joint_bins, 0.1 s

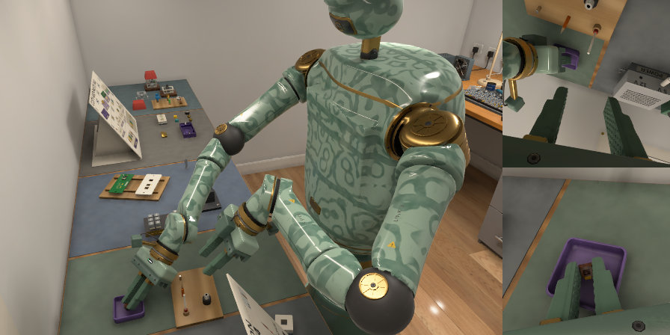R joints 64 2 -96 49 26 -30 -107, 641 41 823, 69 36 -63, 45 -89 -1, 15. L joints 67 43 -84 130 54 -99 118, 461 123 979, 66 -12 -74, 4 99 -12, 40. Torso joints 369. Base. Camera 557 735 1567, -26 -82 -50, -95 30 0

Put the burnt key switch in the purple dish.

128 128 128 128 128 128 128 73 128 128 128 128 128 128 128 93 128 128 128 128
